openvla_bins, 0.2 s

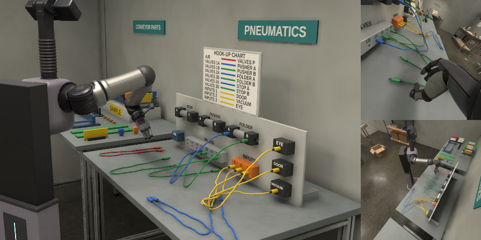R -130 92 1963, 41 86 29, 20 23 -95, 15, tips 14 20 91, 14 59 91, 5 36 63, -8 34 55. Base. Camera 1488, 1 -97 -23

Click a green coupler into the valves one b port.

147 137 110 128 120 121 49 128 128 128 128 128 128 128 128 128 128 128 128 128 128 128
